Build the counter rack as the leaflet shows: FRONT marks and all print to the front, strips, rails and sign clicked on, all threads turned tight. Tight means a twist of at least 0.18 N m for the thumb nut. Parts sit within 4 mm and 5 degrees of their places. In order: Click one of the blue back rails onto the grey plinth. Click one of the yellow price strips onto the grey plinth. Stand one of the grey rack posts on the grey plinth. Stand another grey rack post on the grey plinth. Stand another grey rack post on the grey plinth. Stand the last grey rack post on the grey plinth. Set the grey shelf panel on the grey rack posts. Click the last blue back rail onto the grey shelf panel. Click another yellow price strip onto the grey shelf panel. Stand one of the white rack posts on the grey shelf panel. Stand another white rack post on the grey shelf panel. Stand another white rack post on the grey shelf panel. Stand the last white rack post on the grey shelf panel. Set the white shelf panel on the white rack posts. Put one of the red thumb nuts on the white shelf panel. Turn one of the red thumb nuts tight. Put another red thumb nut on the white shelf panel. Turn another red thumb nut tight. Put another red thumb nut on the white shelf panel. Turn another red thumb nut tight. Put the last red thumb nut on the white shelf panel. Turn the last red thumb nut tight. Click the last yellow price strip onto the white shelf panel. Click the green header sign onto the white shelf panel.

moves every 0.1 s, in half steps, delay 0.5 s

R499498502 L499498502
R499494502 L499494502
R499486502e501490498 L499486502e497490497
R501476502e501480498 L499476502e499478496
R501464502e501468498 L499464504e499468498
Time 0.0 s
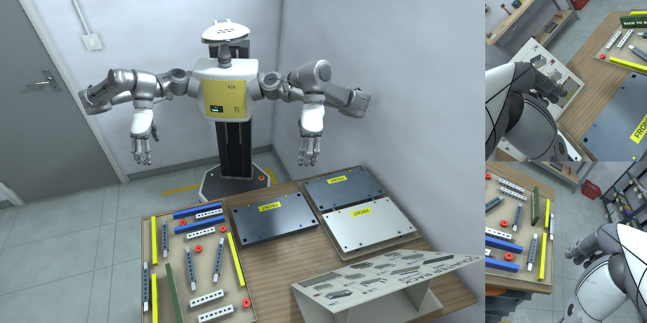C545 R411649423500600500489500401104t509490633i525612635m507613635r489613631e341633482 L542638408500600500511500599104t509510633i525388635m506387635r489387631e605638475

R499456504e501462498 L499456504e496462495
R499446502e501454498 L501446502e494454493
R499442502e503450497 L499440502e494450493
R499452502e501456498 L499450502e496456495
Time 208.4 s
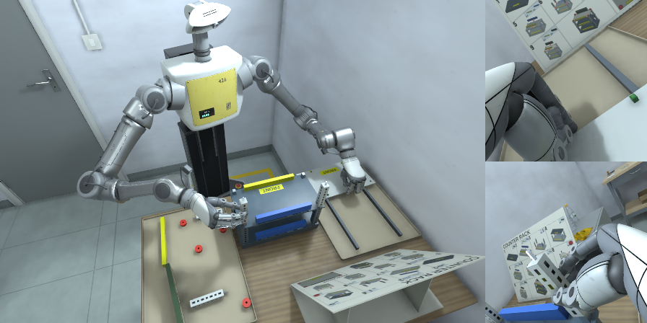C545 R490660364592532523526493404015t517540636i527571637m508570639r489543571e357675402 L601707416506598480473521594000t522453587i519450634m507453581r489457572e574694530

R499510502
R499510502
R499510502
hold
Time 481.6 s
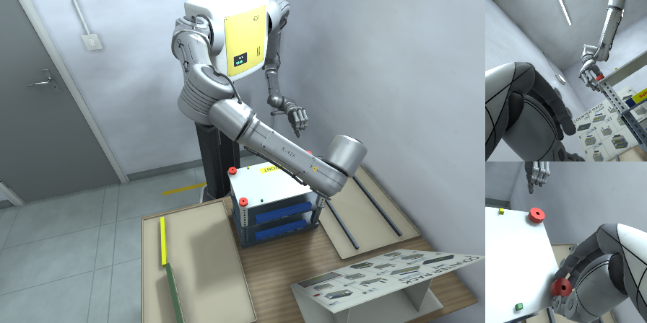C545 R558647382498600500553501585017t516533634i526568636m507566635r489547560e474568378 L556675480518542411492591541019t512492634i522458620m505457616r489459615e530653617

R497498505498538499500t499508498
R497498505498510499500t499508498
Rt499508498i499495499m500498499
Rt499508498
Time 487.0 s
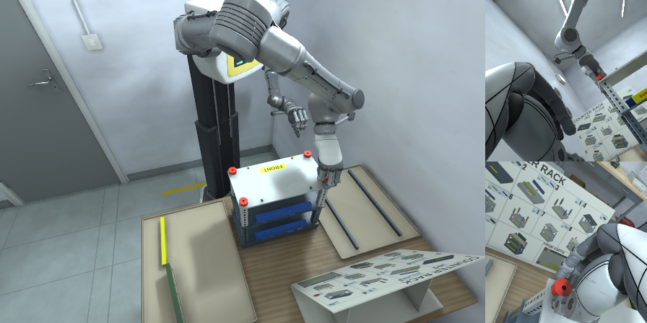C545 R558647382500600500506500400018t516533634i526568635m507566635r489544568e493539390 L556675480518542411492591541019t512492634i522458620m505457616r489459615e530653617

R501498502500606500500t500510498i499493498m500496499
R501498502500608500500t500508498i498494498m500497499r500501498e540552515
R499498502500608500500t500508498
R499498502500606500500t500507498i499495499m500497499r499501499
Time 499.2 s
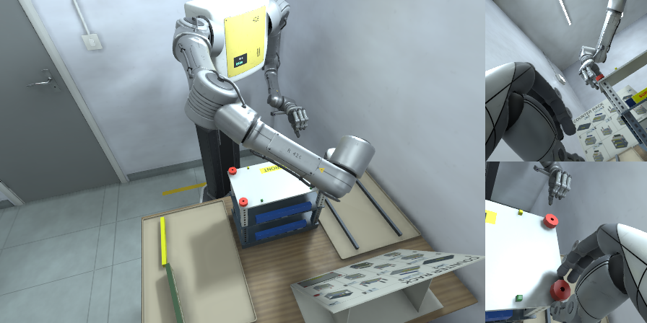C545 R558646382501600500515500599034t515526634i526576635m507576635r489544568e480573379 L556675480518542411492591541019t512492634i522458620m505457616r489459615e530653617

R499498502494386502500
R496498501496386501500
R496498499496386501500
R497498497496386499500e500436508
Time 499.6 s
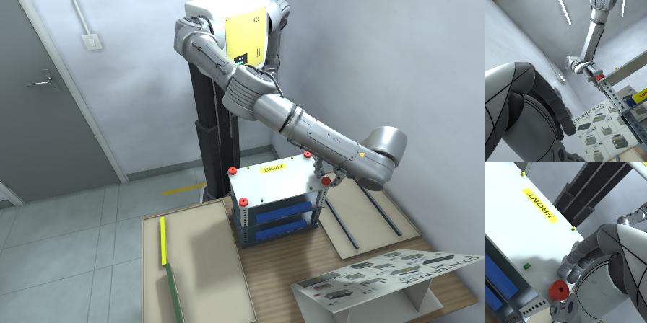C545 R558646382502600501438500579033t515526634i526575635m507576635r489544571e499573388 L556675480518542411492591541019t512492634i522458620m505457616r489459615e530653617

R497498497496386499500
R496498499498386501500
R496500501498386501500
R498498499499388498500
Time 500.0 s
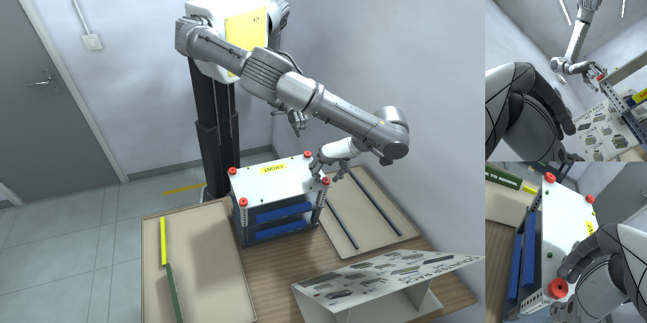C545 R558646383501600501400501508033t515526634i526575635m507576635r489544571e507564393 L556675480518542411492591541019t512492634i522458620m505457616r489459615e530653617

R496498499499388498500
R496498501500416500500
R496498501500460500500
hold
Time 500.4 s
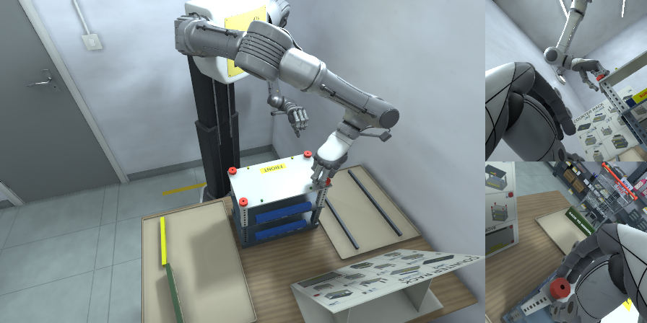C545 R558647383500600501426501432033t515526634i526575635m507576635r489544571e504551393 L556675480518542411492591541019t512492634i522458620m505457616r489459615e530653617

hold
hold
hold
Rt500501500i500499500m500498500
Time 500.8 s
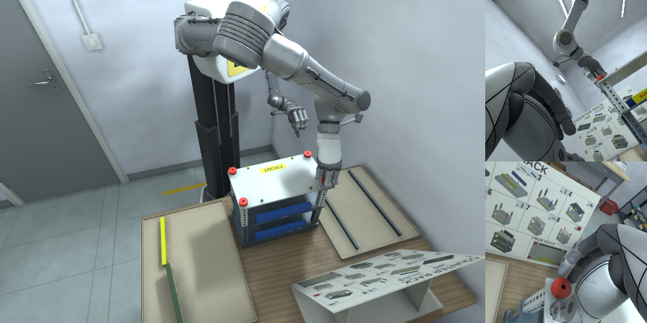C545 R557647383500600501493501400033t515526634i526575635m507576635r489544571e494543390 L556675480518542411492591541019t512492634i522458620m505457616r489459615e530653617

Rt501504500i500496500m500495500
Ri500496500
Rt501504500i500496500m500495500
Rt501503500i500496500m500496500
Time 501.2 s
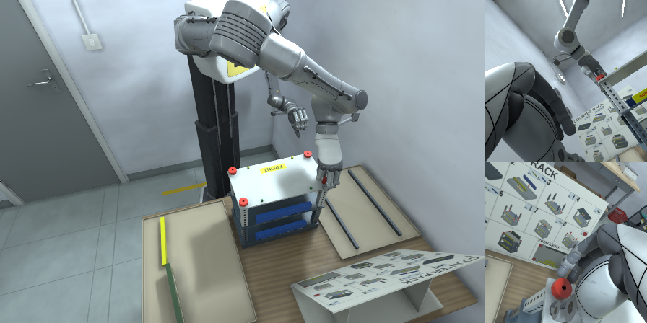C545 R558647383500600501497501400033t515526634i526575635m507576635r489544571e493542389 L556675480518542411492591541019t512492634i522458620m505457616r489459615e530653617

Rt500503500i500496500
Rt500499500i499500500m500499500
Rt501511497i499495498m499495498r500500499
Rt502522492i498489496m499490495r500500497
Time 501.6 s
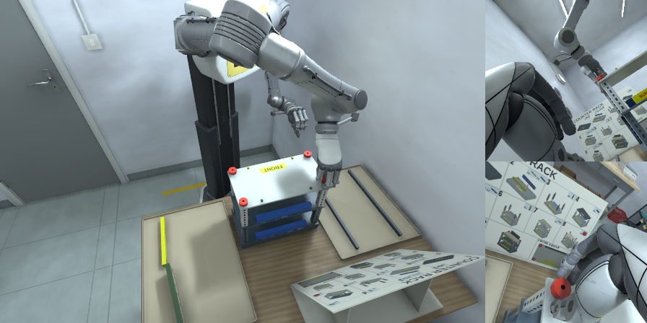C545 R557647383500600501497501400026t515529634i526572635m507571635r489544571e493542389 L556675480518542411492591541019t512492634i522458620m505457616r489459615e530653617

Rt503529489i498485495m499486493
Rt501519494i499490497m500491496r500500497
Rt501517495m500492497r500500497
R499498502500504500500t501517494r500500497
R499498502500514500500t501517494r500500497
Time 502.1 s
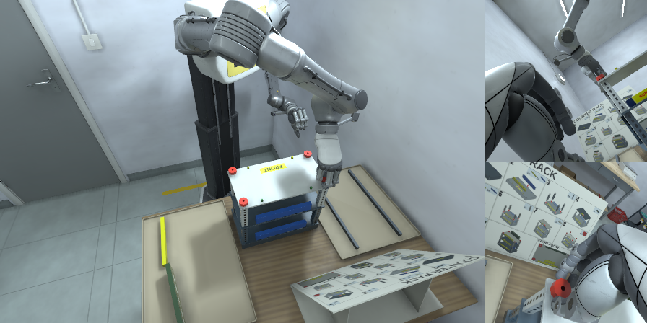C545 R557647383500600501497501400019t516533634i525569635m507567635r489544570e493542389 L556675480518542411492591541019t512492634i522458620m505457616r489459615e530653617

R499498502500532500500t501516495m500493497r500501497
R499498502500566500500t500516495i498491497r500501497e542522517
R501498502500596500500t500516495r500501497
R501498502498610501500t501517494i498490497m499492497r500501498
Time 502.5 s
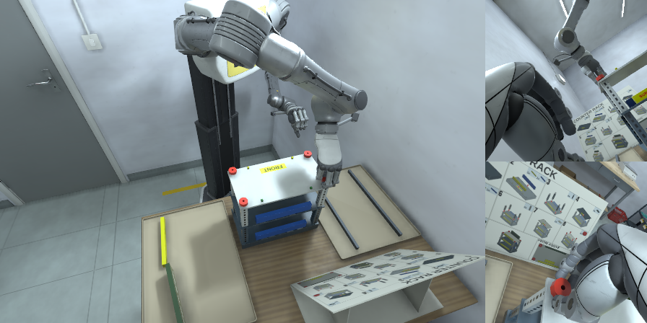C545 R557647383500600501496501400018t516534633i526569635m507566634r489544566e493542389 L556675480518542411492591541019t512492634i522458620m505457616r489459615e530653617

R499498502500612500500t501521493i498489496m499491496
R499498502500614500500t501524491i498487496m499489495r500502499
R498498501500614500500t502526490i498486495m499488495
R496498499500612500500t502527490i498484495m499487495
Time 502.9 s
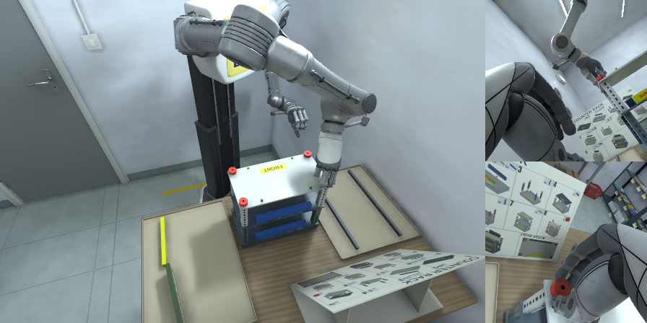C545 R557647383500600501463501407018t516534633i526569635m507566634r489545562e497545391 L556675480518542411492591541019t512492634i522458620m505457616r489459615e530653617

R496498501500610500500t502526490
R496498501500610500500t501526490i498485495m500489495
R496498499499612498500t501523492i498487496m500491496
R496498499499612498500t500520494i498489497m501493497
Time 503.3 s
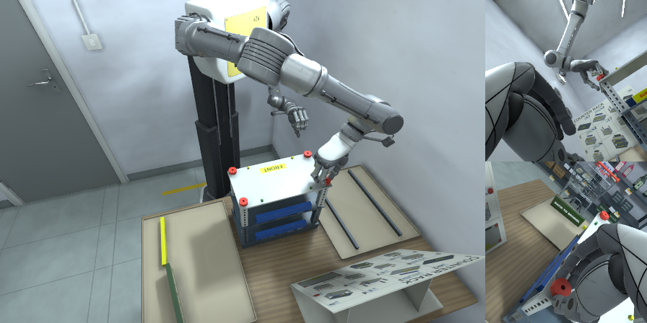C545 R558647383500600500406500465017t516534633i525569635m506566634r489546561e506556394 L556675480518542411492591541019t512492634i522458620m505457616r489459615e530653617

R496500499501612498500t500517494i498490497m500494497e446528466
R496500499502612499500t500515495i499492497
R495500497500614500500t499513496i499493498m500496498
R494498500499614498500t499513497
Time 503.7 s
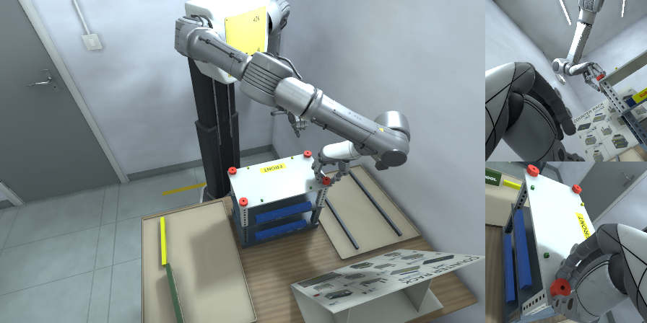C545 R558647383500600499410500544017t516534633i526568635m506565635r489547560e507568393 L556675480518542411492591541019t512492634i522458620m505457616r489459615e530653617

R494498500499612496500t500517495i499491497m500494498
R494498502499612496500t500520494i498490497m500492497e385480465
R494498502501614498500t500520494i498489497
R495498504501614498500t500518494
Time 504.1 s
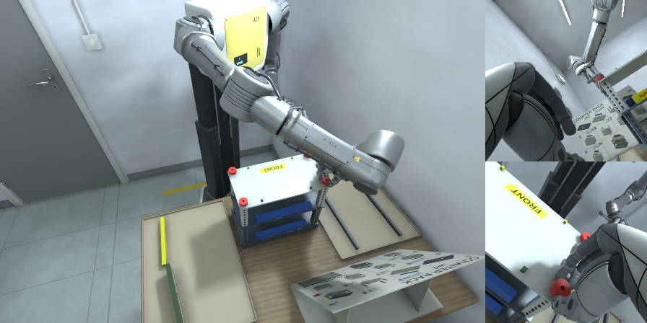C545 R558647382499600499470500596018t516533633i526568635m506565635r489547560e496574386 L556675480518542411492591541019t512492634i522458620m505457616r489459615e530653617

R495500504499612496500t499517495i499489497
R495500506497610497500t499515496i499490497m499494498
R497498505498598499500t499513496i499492497
R497498505499558498500t499512497m500495499
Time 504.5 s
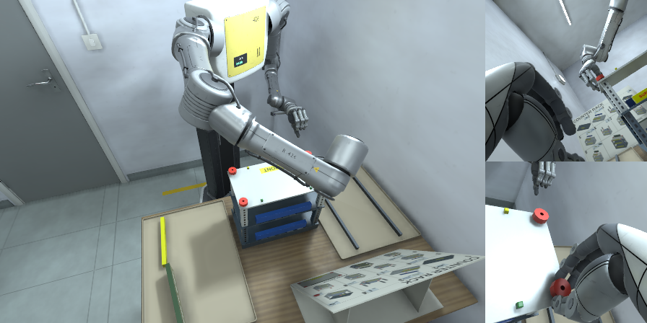C545 R558647382498600499550502587017t516533634i526568635m507566635r489547560e473572378 L556675480518542411492591541019t512492634i522458620m505457616r489459615e530653617

Rt499511497i498493498m500496499
R497498505498502499500t498509498i498494499m500497499
Rt498507498i499495499m500498499
Rt498507498
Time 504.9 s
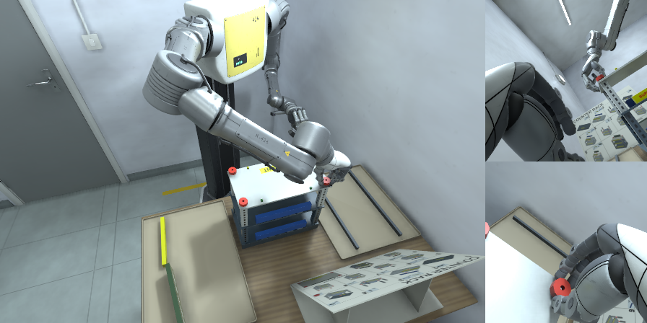C545 R558647382498600501597501524018t516533634i526568636m507566635r489547560e458560376 L556675480518542411492591541019t512492634i522458620m505457616r489459615e530653617

Rt498506498r500499501
Rt498506498
R497498503500498500500t499503499i499498499m500499499
R497498503500496500500t500501500i500501500m500501500r500501499
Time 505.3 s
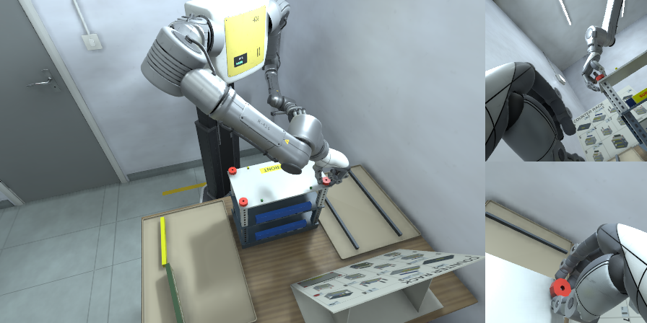C545 R558647382499600500600501507018t516533634i525568636m507566635r489547560e460550378 L556675480518542411492591541019t512492634i522458620m505457616r489459615e530653617

R499496502500486500500t500499500
R499494502500468500500m500501500
R498496501500440500500t500499500i500501500m500501500
R498496501500410500500t500498500i500502500m500502500e512580492
R499496502502394499500t499495500i500505500m500506500r500499501
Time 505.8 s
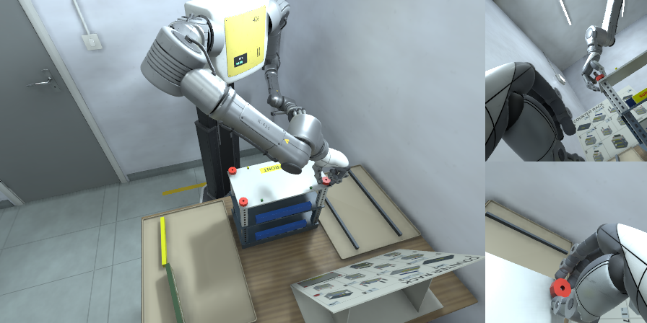C545 R558647382499600500600501508020t516532634i526569636m507567635r489546561e460550378 L556675480518542411492591541019t512492634i522458620m505457616r489459615e530653617

R501496504502388499500i499505499m500508500r500498505
R501496504500386500500i500503499r500499505
R502496506498386501500m500502500r500499506
R502496506498388501500i500499500m500499500r500499506
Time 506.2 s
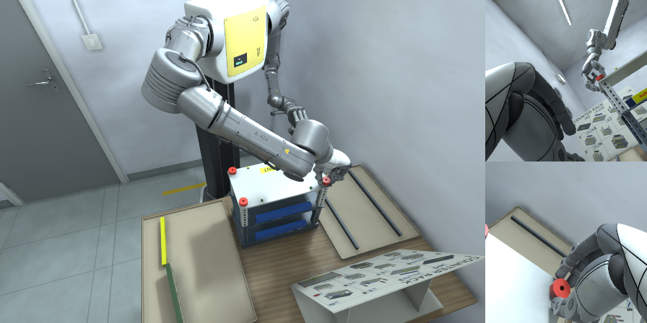C545 R557646382499600500592501539023t515531634i526571636m507569635r489547560e458560376 L556675480518542411492591541019t512492634i522458620m505457616r489459615e530653617

R501498504499386502500
R501498504497386503500r500499503
R499496504496386501500r500499502
R499496504496386501500
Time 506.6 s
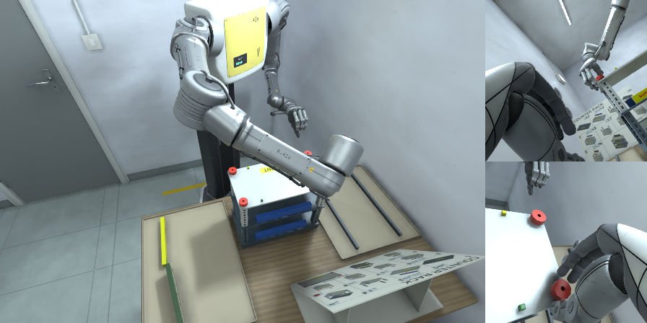C545 R557646382500600500535500594034t515526634i526576635m507577635r489546565e471571377 L556675479518542411492591541019t512492634i522458620m505457616r489459615e530653617

R497496503494386502500
R499498502494388502500e552456535
R498498501496388501500
R498498499496386501500
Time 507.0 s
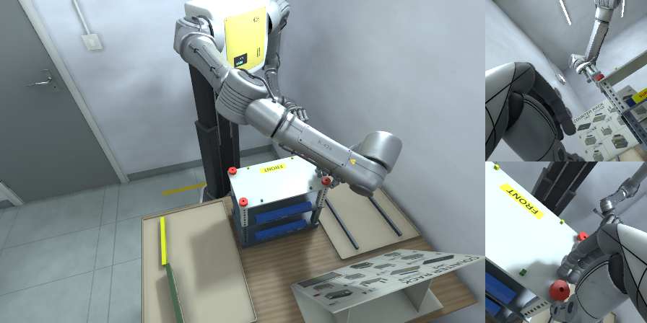C545 R558646382501600501456500590033t515526634i526575635m507575635r489544570e493574385 L556675480518542411492591541019t512492634i522458620m505457616r489459615e530653617

R495498497496386501500
R495498497496386499500
R496500499496386499500
R496500501498386499500
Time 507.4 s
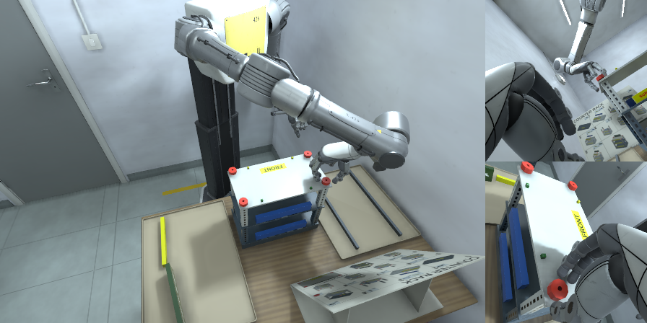C545 R558646383501600501404501530033t515526634i526575635m507575635r489543571e505568392 L556675480518542411492591541019t512492634i522458620m505457616r489459615e530653617

R496498499498388501500
R496498499498388501500e454452485
R496500499500388500500
R496498501500418500500
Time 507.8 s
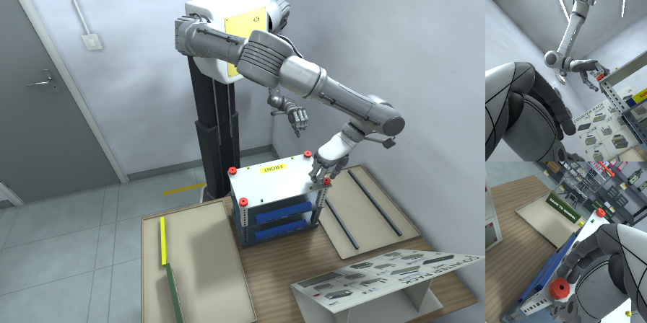C545 R558646383501600501414501450033t515526634i526575635m507575635r489543571e506557393 L556675480518542411492591541019t512492634i522458620m505457616r489459615e530653617

R496498501499462498500
hold
hold
R501498502500500500500
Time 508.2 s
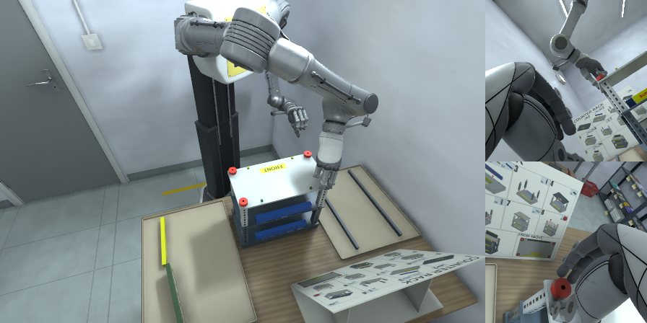C545 R558647383500600500478500402033t515526634i526575635m507575635r489543571e498546391 L556675480518542411492591541019t512492634i522458620m505457616r489459615e530653617

hold
Rt500501500i500499500m500498500
Rt501504500i500496500m500495500
Rm500495500
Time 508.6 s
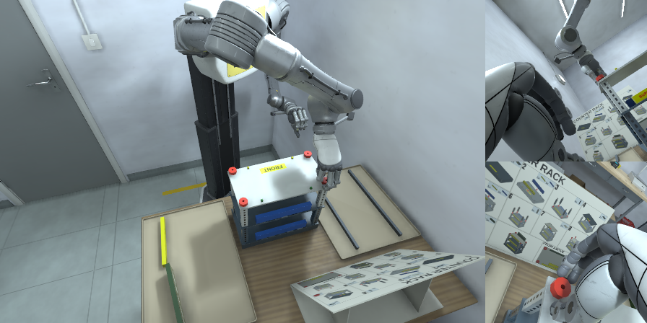C545 R557647383500600500506500400033t515526634i526575635m507575635r489543571e491542388 L556675480518542411492591541019t512492634i522458620m505457616r489459615e530653617

Rt501504500i500496500m500495500
Rt500503500i500496500m500496500
Rt500503500i500496500
Rt500499500i500501500m500499500
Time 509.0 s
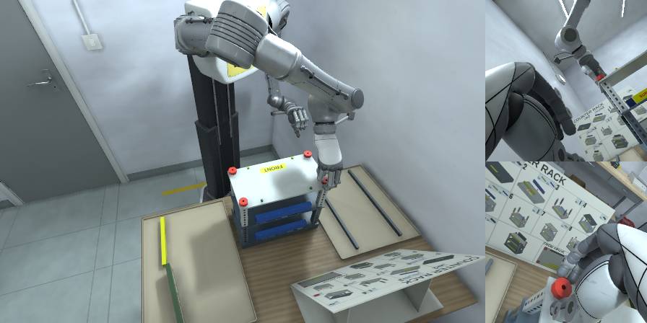C545 R558647383500600500506500400032t515527634i526574635m507574635r489543571e491542388 L556675480518542411492591541019t512492634i522458620m505457616r489459615e530653617

Rt501511497i499495498m500494497r500500498
Rt502522492i498490496m499489495r500500497
Rt503529489i498486495m499486493r500500497
R498498501t502523492i498489497m499489495r500500497
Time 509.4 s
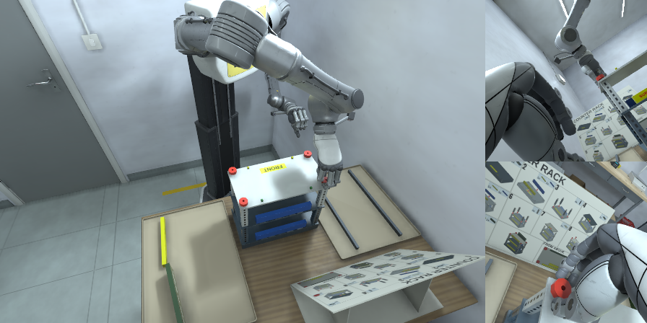C545 R558647383500600500506500400022t515531634i526570635m507569636r489543571e491542388 L556675480518542411492591541019t512492634i522458620m505457616r489459615e530653617

R498498501500502500500t502522492i499488496r500500497
R498498501500506500500t501522492r500500497
R499498502500514500500t501522492m500489496r500500497
R499498502500530500500t501522492r500501497
R501498502500566500500t501523492r500501497
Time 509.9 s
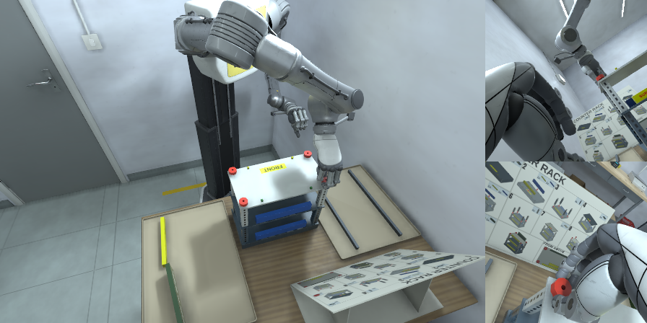C545 R557647383500600500506500400017t516534633i525569635m506566634r489544568e491542388 L556675480518542411492591541019t512492634i522458620m505457616r489459615e530653617

R501498502500596500500t501524491i497487496m500489495r500501497e557532523
R501498502500610500500t501524491r500501498
R501498502500614500500t501523491i498488496
R499498502500614500500t501522492r500502499
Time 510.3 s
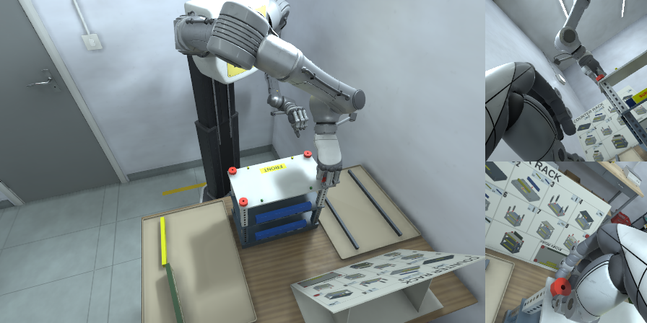C545 R557647383500600500498500400017t516534633i526568635m506566634r489544564e492543389 L556675480518542411492591541019t512492634i522458620m505457616r489459615e530653617

R496498501500612500500t501521493i498488497m500490496
R496498501500612500500t501520493i498489497
R498498501500612500500t500520493m499491496
R496498499500612500500t500518494i498490497
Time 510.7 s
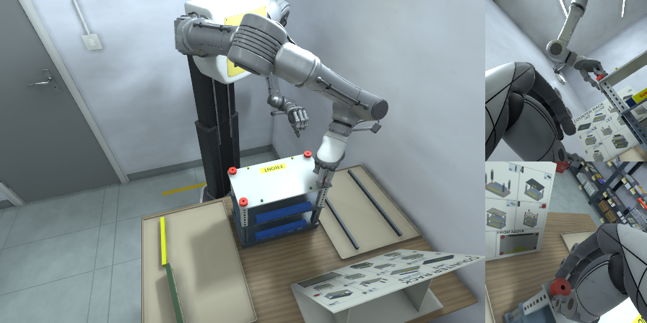C545 R558647383500600500436500423017t516534633i525568635m507566635r489545561e502549392 L556675480518542411492591541019t512492634i522458620m505457616r489459615e530653617

R496498499499612498500t500516495i498491497m499492497
R496500499499612498500t500515495i499492497m500493497
R496500499501610498500t500515495
R496498499501612498500t500515495e437520462
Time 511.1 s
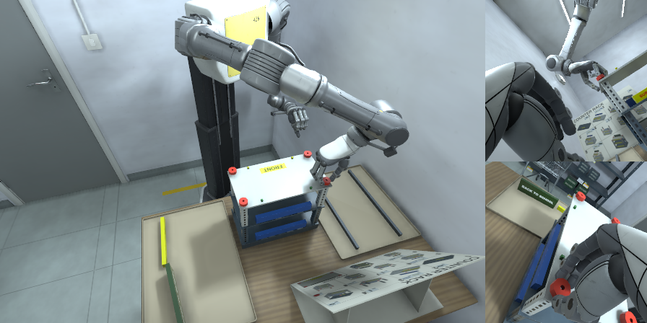C545 R558647383500600500400500495017t516534633i526568635m507566635r489547560e507561394 L556675480518542411492591541019t512492634i522458620m505457616r489459615e530653617

R496498499499612498500t500520493i498490497m500492496
R496498499500612500500t501524492i498489497m500490496
R494498502501614498500t501525491i498488496m500489495
R494498502501614498500t501527490i498486495m499488495
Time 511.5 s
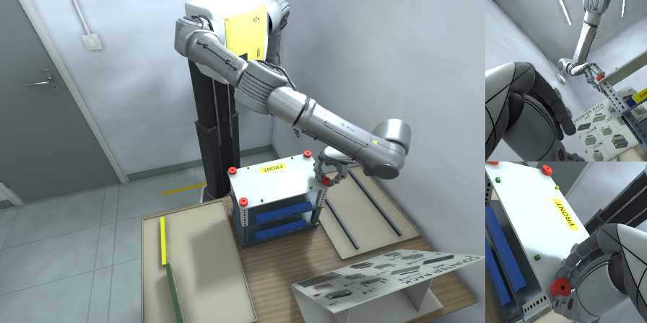C545 R558647382500600499428501570018t516533633i526568635m506566635r489547560e504572391 L556675480518542411492591541019t512492634i522458620m505457616r489459615e530653617

R494498502499612496500t501525491i498487496
R494498502499612496500t501524492m499489496
R495498504499614496500t500522492i498489496m500490496e413450488
R495498504499612498500t500520494i498490497m500491497
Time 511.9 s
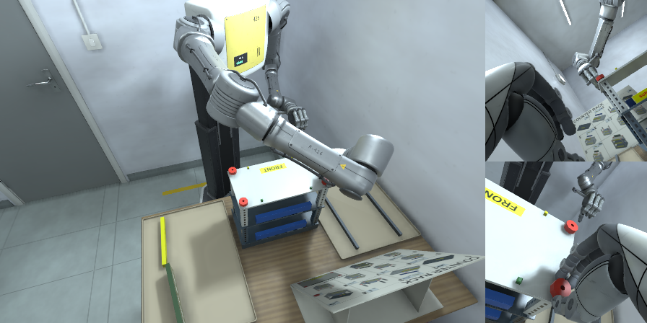C545 R558647382498600499501501600017t516534633i526568635m507566635r489547560e488574383 L556675480518542411492591541019t512492634i522458620m505457616r489459615e530653617

R495498506499600496500t500517494i498491497m500492497
R497498505499560496500t499516495m500493497
Rt499514496i498492498m500494498
R497498505499502498500t499513496
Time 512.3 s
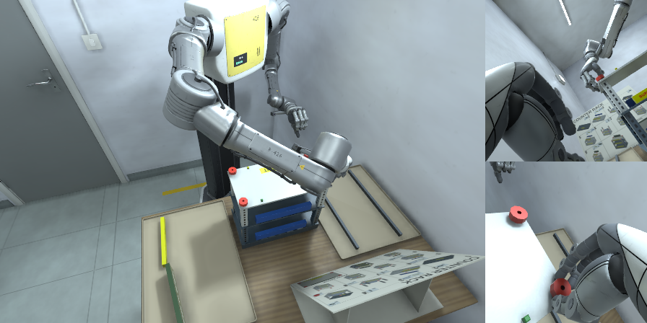C545 R558647382498600500574501567017t516534634i526568635m506566635r489547560e465570376 L556675480518542411492591541019t512492634i522458620m505457616r489459615e530653617

Rt499514496i499493498
Rt499513496i499493498
Rt499509498i499495499m500496499
R497496505498498501500t500503500i499498500m500499500
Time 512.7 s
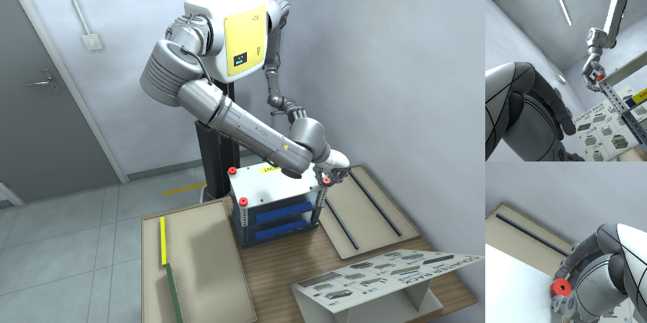C545 R558647382499600501599501517017t516534634i526568635m507566635r489547560e458556376 L556675480518542411492591541019t512492634i522458620m505457616r489459615e530652617

R499496504498492501500t500499500i499500500m500500499
R499496502500476500500i500500499m500500499
R499496502500456500500t500499499i500501499m500501499
R498496501500428500500i500501500m500501500
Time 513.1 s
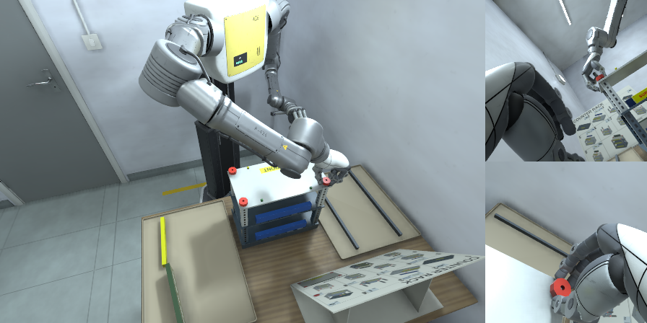C545 R558647382500600501599500516018t516533634i526568635m507566635r489547560e458555377 L556675479518542411492591541019t512492634i522458620m505457616r489459615e530652617

R499496502500408500500t500497500i500503500m500503500
R501496504500398500500t499495500i500505500m500508500r500498504
R501496504500398500500t499496501m500508500r500499505
R502498506498396501500i500502500m500505500r500499506
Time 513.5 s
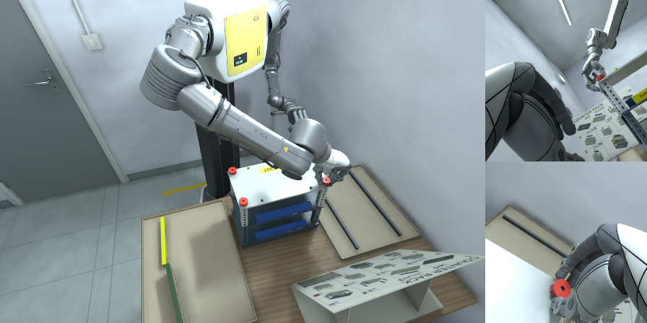C545 R558647382500600500596500527021t515531634i526570635m507568635r489547560e457558376 L556675480518542411492591541019t512492634i522458620m505457616r489459615e530652617

R500500506499396502500m499500500r500499506
R499500504499396502500m500498500r500499505
R501498502499396502500r500498504
R501498504496398501500r500499502
